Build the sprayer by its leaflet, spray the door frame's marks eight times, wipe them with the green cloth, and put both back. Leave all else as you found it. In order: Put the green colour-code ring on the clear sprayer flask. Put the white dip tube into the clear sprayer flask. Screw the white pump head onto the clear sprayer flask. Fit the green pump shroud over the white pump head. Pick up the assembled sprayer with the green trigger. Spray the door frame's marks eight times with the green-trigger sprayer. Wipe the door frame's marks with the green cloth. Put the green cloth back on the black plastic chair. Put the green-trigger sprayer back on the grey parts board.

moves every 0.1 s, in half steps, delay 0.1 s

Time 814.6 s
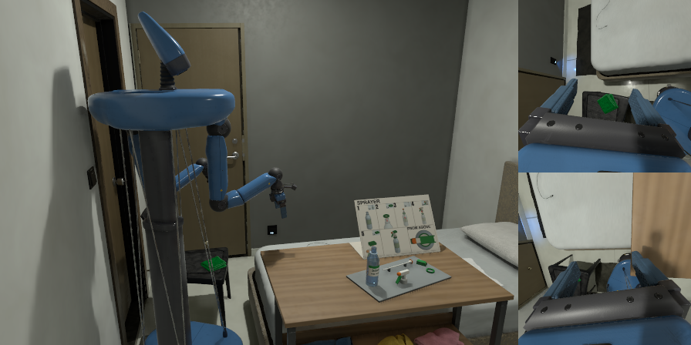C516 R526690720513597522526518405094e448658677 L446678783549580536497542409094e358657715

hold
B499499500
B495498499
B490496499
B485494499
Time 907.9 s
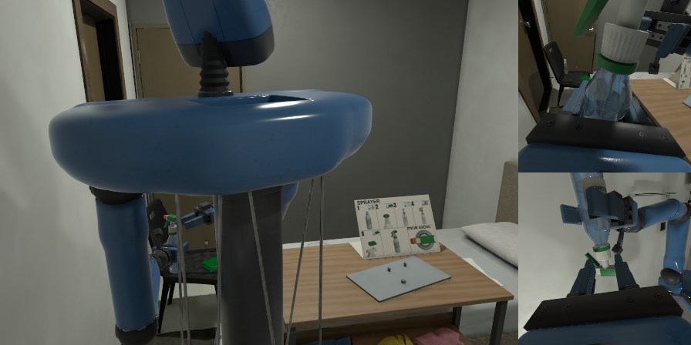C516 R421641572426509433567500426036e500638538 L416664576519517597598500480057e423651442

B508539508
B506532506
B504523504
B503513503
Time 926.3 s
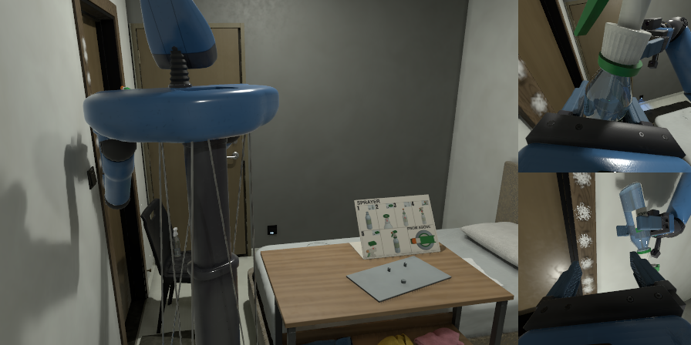C516 R357540710412505452548519414088e430597693 L346554685503504600594535496057e353625608

R540616565490538480500 L531612472497508492500
R547616560490538480500 L531612472496508495500
R552618556489536478500 L530610470496508495500
R555616551490534480500 L529610471495508494500
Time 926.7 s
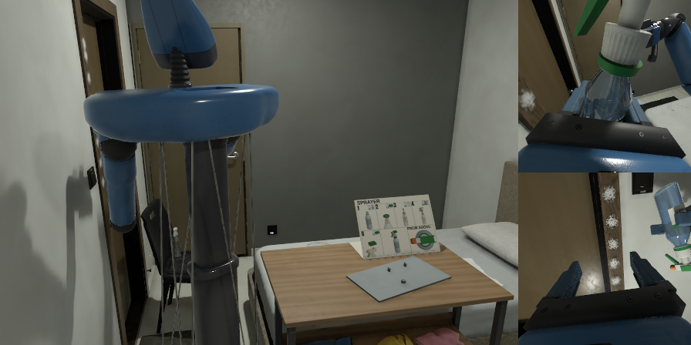C516 R365563723404514475526507404088e441614687 L352575680509505599595530490057e364642587

R560616548490534480500 L529612471495508494500
R565614544490534480500 L529612471495508494500
R570614538487532480500 L529612471495506494500
R575614534487532480500 L530612470495506494500
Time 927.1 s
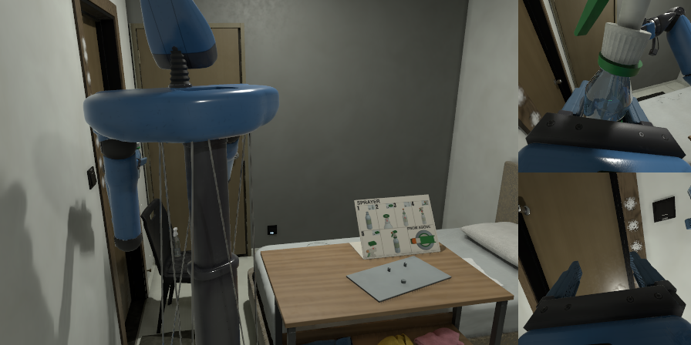C516 R380592734404529501497495400088e451627678 L359603673516508598595524483057e376650564

R577614530489532481500 L531612472495508494500
R581612522489530481500 L529612471495508494500
R583610515490528480500 L529612471495508494500
R586610511490528480500 L529612471495508494500
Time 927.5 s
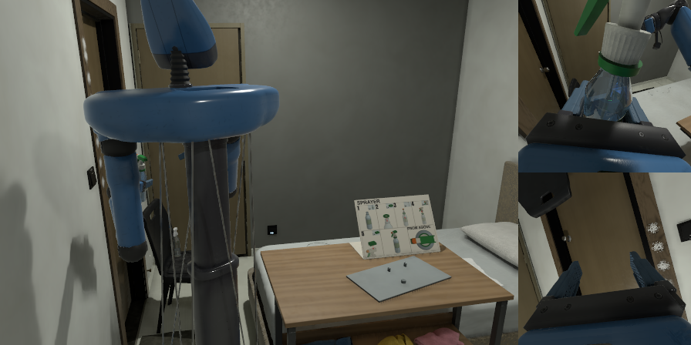C516 R398617740412544520473488404088e459637666 L365628666521511597595519477057e386651545

R588608507489530481500 L529612471495506494500
R591606502487530480500 L529612471495506494500
R592606497487528480500 L530610470494508495500
R593604488487528480500 L530610470494508495500
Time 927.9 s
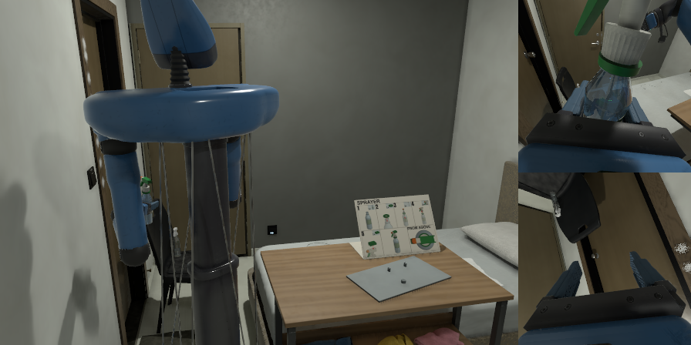C516 R415638741424556532453486413088e465644653 L371650661526512596595514472057e392648534

R596602482486528481500 L529612471494506495500
R595600477486526481500 L529612471495506494500
R594600473487526480500 L529612471495508494500
R597598466487526480500 L529612471494508495500
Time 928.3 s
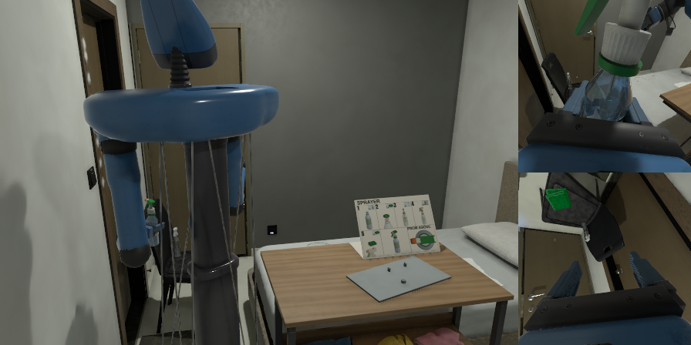C516 R439664737442571540432486428088e468648640 L378678654532514593594508466057e394647530

R596594459485524479500 L529610471494506495500
R594592453485524479500 L529606471494506495500
R592588449485524479500 L525598474494506495500
R593586444485524479500 L519574481495506496500
